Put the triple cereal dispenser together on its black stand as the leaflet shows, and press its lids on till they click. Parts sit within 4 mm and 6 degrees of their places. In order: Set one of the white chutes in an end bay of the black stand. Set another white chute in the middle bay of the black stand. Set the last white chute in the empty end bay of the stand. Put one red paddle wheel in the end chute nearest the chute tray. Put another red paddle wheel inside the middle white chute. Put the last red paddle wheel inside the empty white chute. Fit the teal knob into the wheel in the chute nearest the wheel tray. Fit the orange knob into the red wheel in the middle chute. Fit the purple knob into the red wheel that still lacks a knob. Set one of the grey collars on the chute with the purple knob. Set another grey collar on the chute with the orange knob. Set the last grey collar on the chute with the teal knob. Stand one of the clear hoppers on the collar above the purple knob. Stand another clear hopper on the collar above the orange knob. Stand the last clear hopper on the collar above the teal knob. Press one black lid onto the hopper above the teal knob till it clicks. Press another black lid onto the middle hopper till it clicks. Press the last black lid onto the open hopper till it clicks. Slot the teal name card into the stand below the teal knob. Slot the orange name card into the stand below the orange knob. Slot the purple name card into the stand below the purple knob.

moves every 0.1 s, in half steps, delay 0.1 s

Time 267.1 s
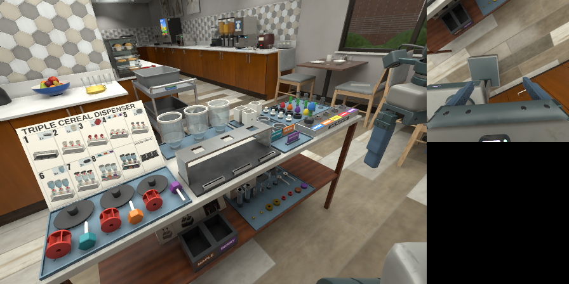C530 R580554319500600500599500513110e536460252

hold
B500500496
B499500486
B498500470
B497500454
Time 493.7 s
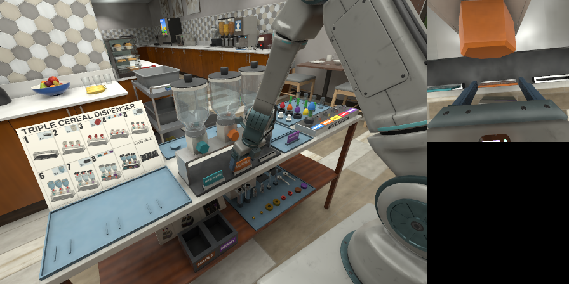C530 R522613402482594530585499553092e550480349

hold
R500480500
R504460502
R523450508
R549460518
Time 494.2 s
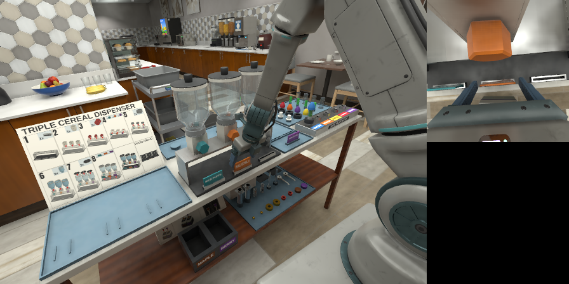C530 R522608402482594530585499553092e548478345

R581472530
R602482537
R611490541
R611496545
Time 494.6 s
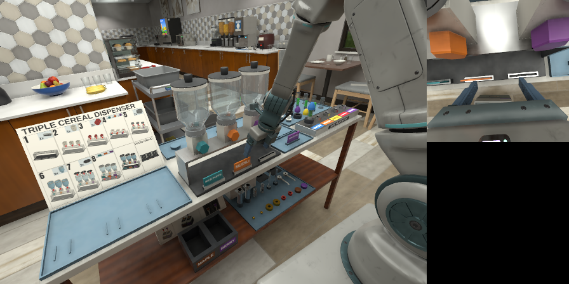C530 R536603407482594530585499553092e555474343

R607498550
R602498557
R598498566
R592498574
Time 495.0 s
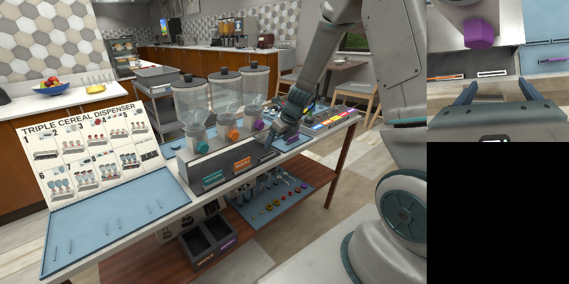C530 R560602419482594529585500553092e567476348

R584498581
R579498588e516542549
R574500590500500500500
R571502591
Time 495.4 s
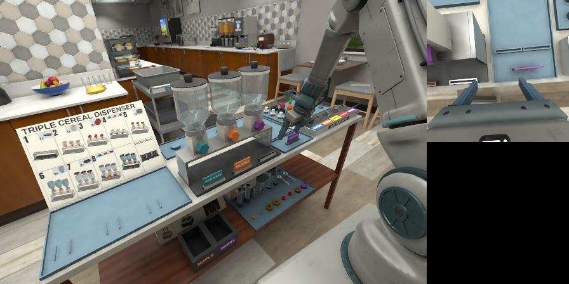C530 R577602435482594529585500553092e573483357

R563506581
R552512565
R530520540
R512524516
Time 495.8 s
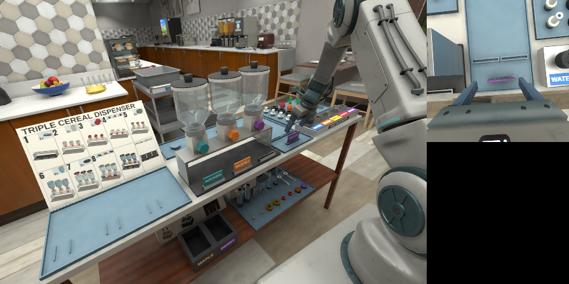C530 R589603450482594529585500553092e577493367

R501516503
hold
hold
R500500500
hold
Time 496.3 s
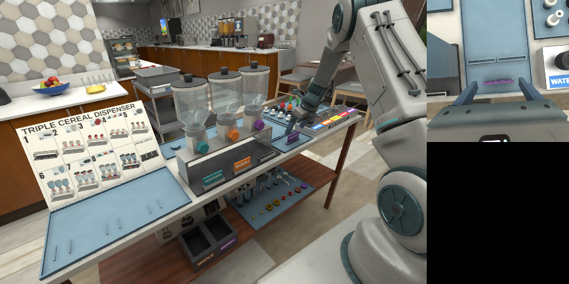C530 R590606451482594529585500553092e579496369

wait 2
R500512500
R500526500
R500540500
R499544502
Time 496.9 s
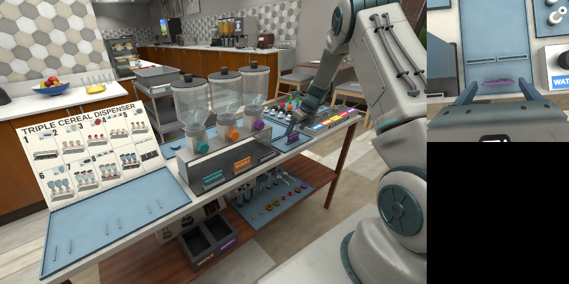C530 R590609451482594529585499553092e579498370

R498538499
R500526500
R501512498
hold
